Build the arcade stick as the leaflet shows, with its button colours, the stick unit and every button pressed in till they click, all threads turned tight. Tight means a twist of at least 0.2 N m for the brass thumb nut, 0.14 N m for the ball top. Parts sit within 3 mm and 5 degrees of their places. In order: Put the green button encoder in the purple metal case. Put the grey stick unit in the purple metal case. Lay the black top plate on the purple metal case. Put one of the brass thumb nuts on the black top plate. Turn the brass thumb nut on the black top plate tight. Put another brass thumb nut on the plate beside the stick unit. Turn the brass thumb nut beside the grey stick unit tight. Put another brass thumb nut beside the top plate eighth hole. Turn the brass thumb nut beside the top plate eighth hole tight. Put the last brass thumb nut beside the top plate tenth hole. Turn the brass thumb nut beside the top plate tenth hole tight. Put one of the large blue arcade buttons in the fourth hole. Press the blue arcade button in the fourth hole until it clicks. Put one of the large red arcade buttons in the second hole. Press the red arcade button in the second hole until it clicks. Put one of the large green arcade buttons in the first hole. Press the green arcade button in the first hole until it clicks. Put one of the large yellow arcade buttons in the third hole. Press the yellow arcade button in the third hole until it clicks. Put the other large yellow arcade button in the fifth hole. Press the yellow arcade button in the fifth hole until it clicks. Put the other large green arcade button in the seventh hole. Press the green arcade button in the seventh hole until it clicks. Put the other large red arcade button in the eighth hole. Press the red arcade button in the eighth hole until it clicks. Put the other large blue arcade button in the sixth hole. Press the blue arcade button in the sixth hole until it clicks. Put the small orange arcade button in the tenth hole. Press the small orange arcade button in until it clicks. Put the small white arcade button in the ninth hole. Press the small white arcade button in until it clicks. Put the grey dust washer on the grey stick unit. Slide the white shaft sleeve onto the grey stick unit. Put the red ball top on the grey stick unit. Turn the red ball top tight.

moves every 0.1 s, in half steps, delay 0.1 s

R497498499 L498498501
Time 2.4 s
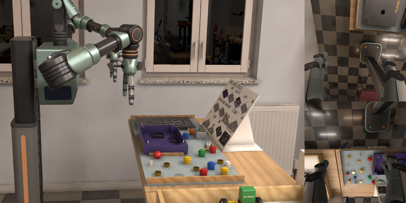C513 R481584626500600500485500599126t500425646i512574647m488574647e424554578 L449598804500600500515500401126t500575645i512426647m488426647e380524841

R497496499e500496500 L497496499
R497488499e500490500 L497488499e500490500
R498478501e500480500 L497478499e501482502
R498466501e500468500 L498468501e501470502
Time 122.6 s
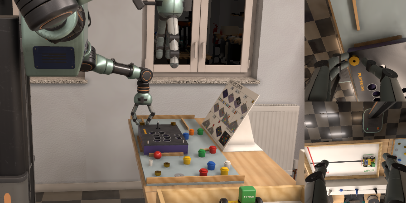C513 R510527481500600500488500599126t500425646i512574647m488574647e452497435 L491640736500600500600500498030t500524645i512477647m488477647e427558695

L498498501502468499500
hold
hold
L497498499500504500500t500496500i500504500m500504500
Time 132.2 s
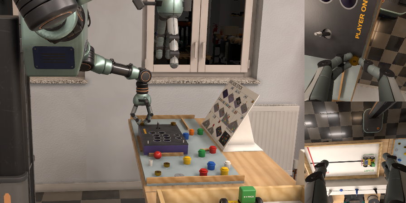C513 R510527481500600500488500599126t500425646i512574647m488574647e452496435 L490641736500600501402500482013t500515644i512486645m488485645e426558695

L499498503500624500500
L501498502500622500500i500517493m500520491
L501498502500622500500
L501498502500622500500t500477488
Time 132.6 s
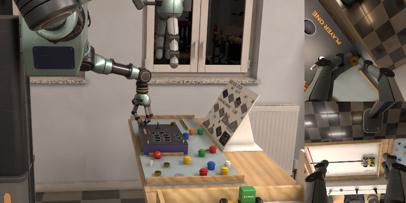C513 R510527481500600500488500599126t500425646i512574647m488574647e452496435 L490641736501600500422500563013t500515644i512485645m488485645e426558696

L503498501500622500500
L503498501502622499500
L502498499502622499500
L502498499500622500500
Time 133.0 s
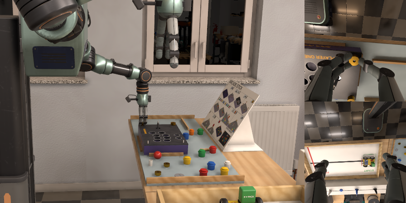C513 R510527481500600500488500599126t500425646i512574647m488574647e452496435 L491641736501600500497500600013t500515644i512485645m488485646e427558695

L502498499500620500500
L501498497500620500500
L499498498502588499500
L499498498502542499500
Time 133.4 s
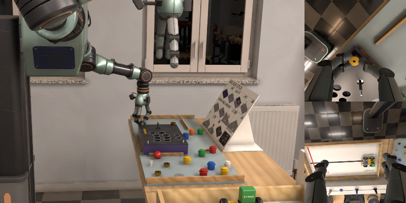C513 R510527481500600500488500599126t500425646i512574647m488574647e452496435 L491641736500600499572500570013t500515644i512485645m488485646e427558695

Lt500481490i500514494m500517493
Lt500485494i500511496m500513495
Lt500487494i500510496m500512495
L500498500500496500500t500494498i500505499m500506498
L500498500500492500500t500500499i500501500m500501500
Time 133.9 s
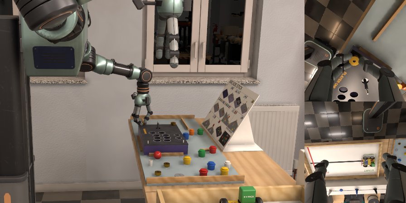C513 R510527481500600500488500599126t500425646i512574647m488574647e452497435 L491641736500600500578500563014t500516644i512485645m488485646e427558695

L500498500500490500500t500501500i500499500m500499500
L500498500502490499500t500502500i500497500m500498500
L498498501502460499500t500503500i500497500m500497500
L497498499500416500500
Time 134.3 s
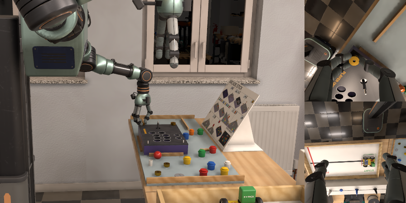C513 R510527481500600500488500599126t500425646i512574647m488574647e452497435 L491641736500600500574500567018t500518644i512483646m488482646e427558695

L496498500500388500500t500501500i500499499m500499499
L496498500500378500500
L496498500500380500500
L495498498500380500500
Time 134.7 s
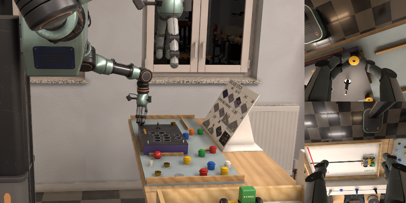C513 R510527481500600500488500599126t500425646i512574647m488574647e452497435 L491641736500600501514499599022t500520644i512481645m488481646e427558695

L495498498500378500500
L495498498499380498500t500501500m500498500
L497500499499378498500t500502501i500499501m500498501
L496498497500376500500t500503501i500498501m500498501
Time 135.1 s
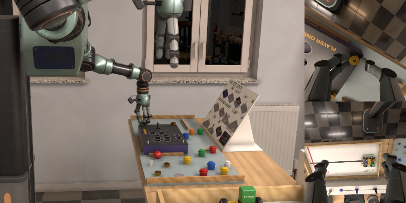C513 R510527481500600500488500599126t500425646i512574647m488574647e452497434 L491641736500600500435500576022t500520644i512480645m488480645e426558695

L498498496500378500500i500498501m500498501
L496498497500380500500t500502501i500498501
L499498498500380500500t500502501
L498498496500378500500
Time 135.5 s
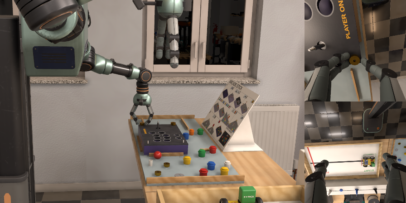C513 R510527481500600500488500599126t500425646i512574647m488574647e452497434 L490641736500600500400500500027t500522645i512479646m488478646e426558695

L501498497499378498500t500501500i500499500m500499500
L499498498501376497500
L499498498502380499500
L499498498500378500500
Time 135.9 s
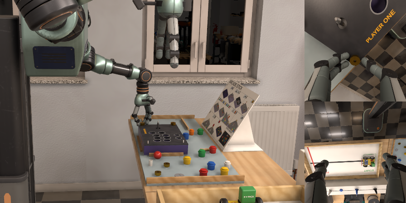C513 R510527481500600500488500599126t500425646i512574647m488574647e452497435 L491641736500600500434500425029t500524646i512477646m488477646e426558695

L501498497500376500500
L502498499500378500500
L502498499499380498500
L500498500499378498500
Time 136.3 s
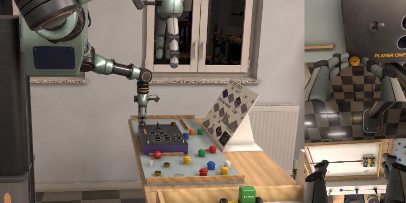C513 R510527481500600500488500599126t500425646i512574647m488574647e452497435 L491641735500600500513501401030t500524645i512477646m488477646e427558695

L498498501500378500500
L498498501500378500500
L498498501500378500500
L498498501500378500500
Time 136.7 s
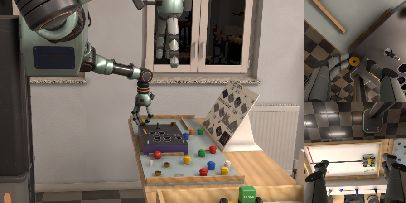C513 R510527481500600500488500599126t500425646i512574647m488574647e452497435 L491641736500600500583500445030t500524645i512477646m488477646e427558695

L498498501500378500500
L498498501502398499500
L498498501502446499500
L498498501500482500500
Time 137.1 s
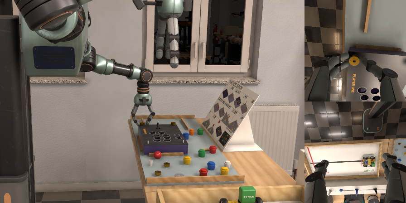C513 R510527481500600500488500599126t500425646i512574647m488574647e452497434 L491641736500600500597500522030t500524645i512477646m488477646e427558695

hold
L499498498
L499498498500502500500t500495500i500504500m500505500
L499498498500506500500
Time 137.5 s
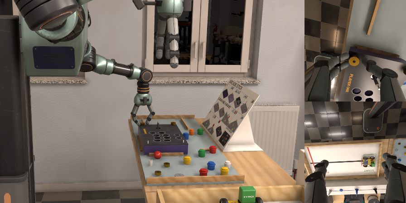C513 R510527481500600500488500599126t500425646i512574647m488574647e452497434 L491641736500600500595500530030t500524645i512477646m488477646e427558695

L499498498500510500500t500495500i500504500
L497498499500510500500t500496500i500504500m500505500
L499498498500530500500t500497499i500502499m500503499
L499498498500570500500t500487495i500510497m500510497
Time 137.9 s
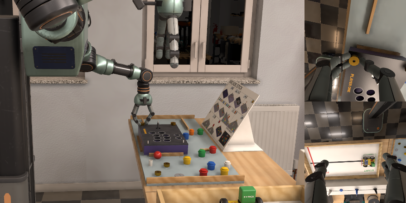C513 R510527481500600500488500599126t500425646i512574647m488574647e452497434 L491641736500600500597500525020t500519645i512481646m488481647e428558695

L499498498499604498500t500476488i500518493m500518492
L499498498501620497500t500473485i500522490m500521490
L497498499502622499500t500477488i500519492m500519492
L497496499502624499500m500519492
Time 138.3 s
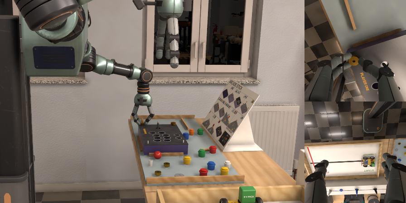C513 R511527481500600500488500599126t500425646i512574647m488574647e452497434 L491641736500600500593500465013t500515644i512484645m488484646e427558695

L497496499500622500500
L497498499500624500500
L497498499500622500500t500478489i500518493
L498496501500620500500
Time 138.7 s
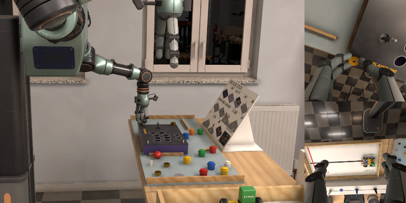C513 R510527481500600500488500599126t500425646i512574647m488574647e452496434 L491641735500600500533500406013t500515644i512484645m488484645e427558695

L498496501500622500500
L498498501499622498500
L498498501499622498500i500517493m500518493
L498496501500622500500t500479490
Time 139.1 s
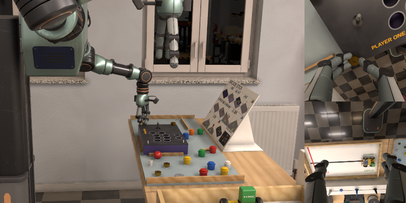C513 R510527481500600500488500599126t500425646i512574647m488574647e452496435 L490641735500600500451500413013t500515644i512485645m488485645e426558695

L498498501500620500500i500516494m500517494
L500498500500622500500m500516494
L500498500500622500500t500480491i500515494
L500498500500624500500t500481491i500514494m500515494
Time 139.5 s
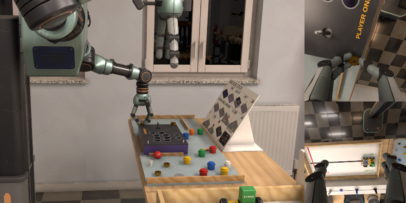C513 R510527481500600500488500599126t500425646i512574647m488574647e452496435 L490641736500600500402500479013t500515644i512485645m488485646e426558695

L500498500500622500500t500482492i500513495m500514495
L500498500500622500500t500483492i500512495m500513495
L500498500500624500500t500483493i500512496
L500498500500622500500t500484493m500512495
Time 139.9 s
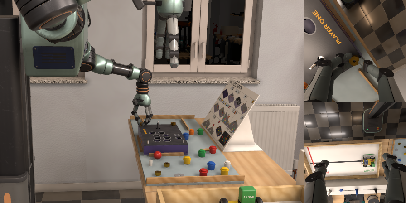C513 R510527481500600500488500599126t500425646i512574647m488574647e452496435 L490641736500600500421500561014t500516644i512485646m488485646e427558695

L500498500500620500500
L500498500500622500500i500511496m500511496
L502498499500622500500t500485494
L502498499500620500500
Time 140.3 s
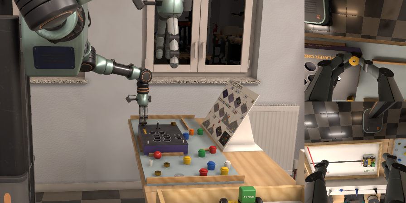C513 R510527481500600500488500599126t500425646i512574647m488574647e452497435 L491641736500600500495500600014t500516645i512484646m488485646e427558695

L501498497500622500500t500486494
L499498498500614500500i500510496m500510496
L499498498500572500500
Lt500487494
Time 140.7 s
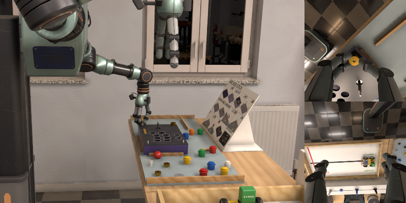C513 R510527481500600500488500599126t500425646i512574647m488574647e452497434 L491641736500600500569500572014t500516645i512484646m488485646e427558695

L497498499500504500500
hold
Lt500486494i500511496m500511496
Lt500489496i500508497m500508497
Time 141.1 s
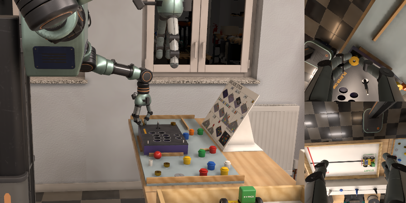C513 R510527481500600500488500599126t500425646i512574647m488574647e452497434 L491641736500600500578500563014t500516645i512484646m488485646e427558695

L499498498500496500500t500497499i500502499m500502499
L499498498500492500500t500501500i500499500m500499500
L499498498499490498500t500502500i500498500m500498500
L499498498499480498500t500503500i500497500m500497500
L497498499500442500500t500504500i500496500m500496500
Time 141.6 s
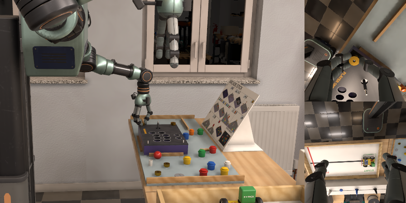C513 R510527481500600500488500599126t500425646i512574647m488574647e452497435 L491641736500600500575500566018t500518645i512483646m488483646e428558695

L498498501500402500500i500496500
L496498502500382500500i500498500m500497500
L496498500500380500500t500502500i500498500m500498500
L495498498500376500500t500502500m500498500
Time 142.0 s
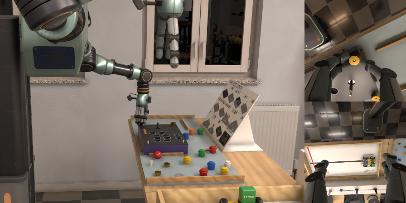C513 R511527481500600500488500599126t500425646i512574647m488574647e452497435 L491641736500600500528500596025t500521645i512478646m488479646e427558695

L495498498500376500500
L496498500500378500500t500502500
L496498497500380500500
L496498497500380500500
